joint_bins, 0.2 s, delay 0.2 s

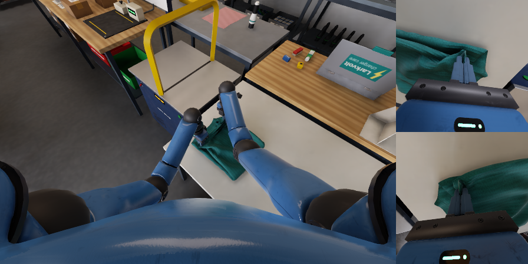R joints -8 35 64 -7 -105 -128, 606 -165 41, -11 -14 -98, -69 -70 17, 5. L joints -26 14 95 12 -108 -14, 458 -17 40, -6 -18 -98, 69 70 -17, 5. Torso joints 667. Base. Head 0 60. Camera 97 0 776, 50 0 -87, 0 -100 0

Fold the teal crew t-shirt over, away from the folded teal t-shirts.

128 129 126 128 129 128 8 129 129 125 127 127 126 0 128 128 128 128 128 128
